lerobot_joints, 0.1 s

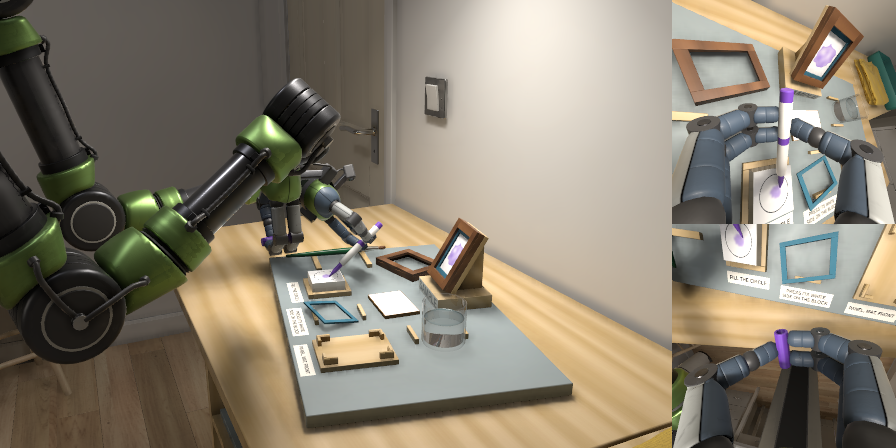R joints -26 17 108 53 -103 126, 453 85 993, -7 20 -98, 22 -95 -21, 8, tips 0 -13 130, 12 11 130, -12 11 130. L joints 19 7 94 81 -85 62, 629 199 943, 67 -44 -60, -13 -86 49, 6, tips 0 12 129, 12 -11 130, -12 -10 130. Torso joints 639. Base. Camera 384 -812 1310, 17 94 -30, 98 -18 -2
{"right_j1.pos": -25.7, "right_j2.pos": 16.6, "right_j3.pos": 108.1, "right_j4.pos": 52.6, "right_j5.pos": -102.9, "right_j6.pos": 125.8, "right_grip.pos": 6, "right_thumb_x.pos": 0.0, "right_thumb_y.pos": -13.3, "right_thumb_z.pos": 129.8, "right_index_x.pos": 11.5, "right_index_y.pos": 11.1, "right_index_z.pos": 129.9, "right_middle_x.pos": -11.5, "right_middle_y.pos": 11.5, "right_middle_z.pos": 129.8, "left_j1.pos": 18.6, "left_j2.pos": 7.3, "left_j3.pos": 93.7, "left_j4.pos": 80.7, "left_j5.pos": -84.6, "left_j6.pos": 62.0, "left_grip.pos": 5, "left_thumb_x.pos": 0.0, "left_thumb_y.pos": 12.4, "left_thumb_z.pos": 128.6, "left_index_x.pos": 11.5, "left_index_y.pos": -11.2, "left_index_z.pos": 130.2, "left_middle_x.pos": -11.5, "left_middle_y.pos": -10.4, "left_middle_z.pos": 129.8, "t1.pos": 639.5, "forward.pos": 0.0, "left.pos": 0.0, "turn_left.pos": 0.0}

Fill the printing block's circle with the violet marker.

{"right_j1.pos": -25.7, "right_j2.pos": 16.7, "right_j3.pos": 108.1, "right_j4.pos": 52.6, "right_j5.pos": -102.9, "right_j6.pos": 125.8, "right_grip.pos": 0, "right_thumb_x.pos": 0.0, "right_thumb_y.pos": -7.4, "right_thumb_z.pos": 126.6, "right_index_x.pos": 11.5, "right_index_y.pos": 5.9, "right_index_z.pos": 127.5, "right_middle_x.pos": -11.5, "right_middle_y.pos": 6.3, "right_middle_z.pos": 127.4, "left_j1.pos": 19.4, "left_j2.pos": 5.7, "left_j3.pos": 95.6, "left_j4.pos": 80.9, "left_j5.pos": -85.3, "left_j6.pos": 62.1, "left_grip.pos": 0, "left_thumb_x.pos": 0.0, "left_thumb_y.pos": 2.2, "left_thumb_z.pos": 123.4, "left_index_x.pos": 11.5, "left_index_y.pos": -0.3, "left_index_z.pos": 123.4, "left_middle_x.pos": -11.5, "left_middle_y.pos": -2.3, "left_middle_z.pos": 125.7, "t1.pos": 639.5, "forward.pos": 0.0, "left.pos": 0.0, "turn_left.pos": 0.0}
